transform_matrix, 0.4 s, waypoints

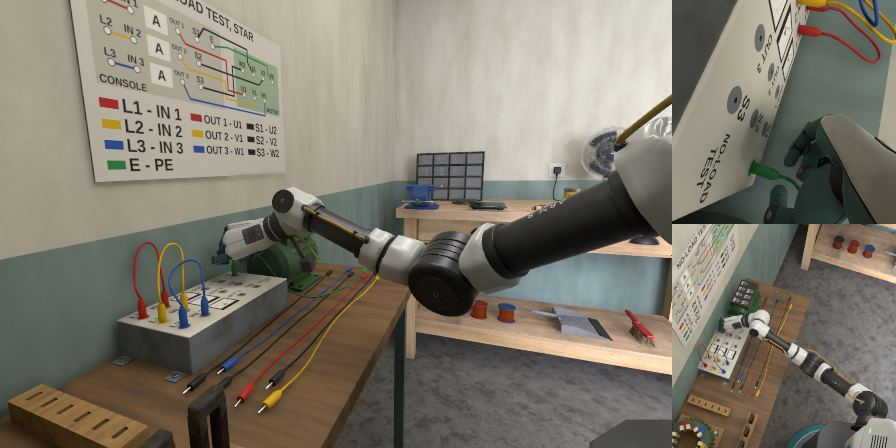R 714 -535 98, 67 -53 -53, 62 79 0, 11, tips 18 28 108, 17 65 108, 7 43 73, -10 40 65, -21 39 59. Base. Camera 291 123 306, 25 -95 -17, -97 -25 -2
matrix: -0.417 0.617 0.668 0.714 0.323 0.787 -0.525 -0.535 -0.850 -0.004 -0.527 0.098; gripper: 0.011; thumb: 0.018 0.028 0.108; index: 0.017 0.065 0.108; middle: 0.007 0.043 0.073; ring: -0.010 0.040 0.065; little: -0.021 0.039 0.059
base: 0.000 0.000 0.000

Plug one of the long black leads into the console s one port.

matrix: -0.427 0.666 0.612 0.685 0.430 0.745 -0.510 -0.509 -0.796 0.046 -0.604 0.116; gripper: 0.008; thumb: 0.018 0.030 0.106; index: 0.018 0.064 0.108; ring: -0.010 0.040 0.066; little: -0.021 0.039 0.060
